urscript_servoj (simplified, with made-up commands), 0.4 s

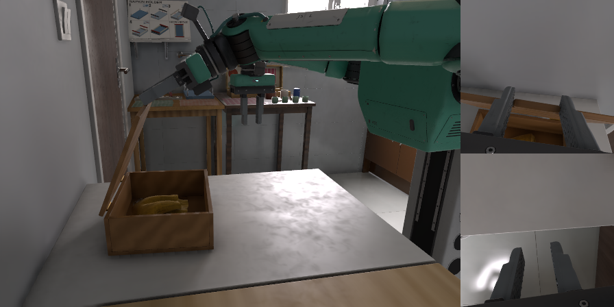R joints 101 30 -91 105 -80 92 -14, 538 -82 170, 0 -1 -100, 100 -1 0, 30. L joints 104 30 -99 88 49 -52 66, 819 102 271, 86 -16 -49, -19 -98 0, 50. Torso joints 517. Base. Camera 867 763 361, -29 -91 -30, -95 30 1
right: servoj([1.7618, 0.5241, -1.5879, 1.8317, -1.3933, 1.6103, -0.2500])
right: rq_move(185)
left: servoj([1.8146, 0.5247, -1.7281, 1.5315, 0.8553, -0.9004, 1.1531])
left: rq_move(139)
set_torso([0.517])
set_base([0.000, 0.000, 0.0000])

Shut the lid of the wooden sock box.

right: servoj([1.7623, 0.5232, -1.5877, 1.8291, -1.3926, 1.6115, -0.2517])
left: servoj([1.7612, 0.6518, -1.7642, 1.8237, 0.6886, -0.9930, 1.3410])
left: rq_move(164)
set_base([0.000, 0.000, -0.0005])
